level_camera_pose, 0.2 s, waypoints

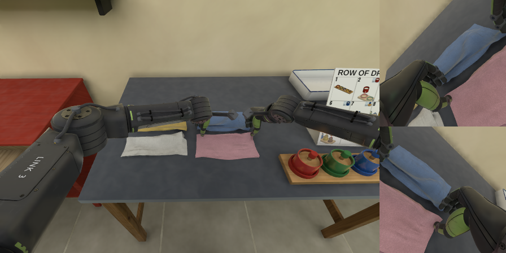R 249 523 486, -1 100 0, -10 0 100, 31, tips 15 24 124, 21 69 125, 4 70 126, -13 69 121, -28 72 109. L 53 524 486, 0 100 1, -11 1 -99, 31, tips 15 -24 124, 21 -70 125, 4 -69 125, -12 -70 122, -28 -72 109. Base. Head 0 46. Camera 575, 0 72 69, 100 0 0
R562631372499600500490500600031t500500500i500500500m500500500r500500500l500500500 L513631371500600501489501401031t500500500i500500500m500500500r500500500l500500500 B500500500 E500500

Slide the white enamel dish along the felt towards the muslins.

R562627371499600500490500600031i500501500l499500500 L513627370500600501489501401030m500499500l500500501
